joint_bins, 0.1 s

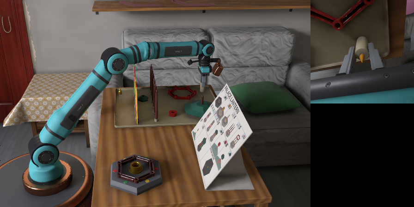R joints -38 39 56 0 84 21, 827 587 55, 0 0 -100, -29 96 0, 26. Base. Camera 944 -1379 931, -18 87 -46, 98 21 0

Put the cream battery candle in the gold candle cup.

128 128 124 128 132 128 0 128 128 128
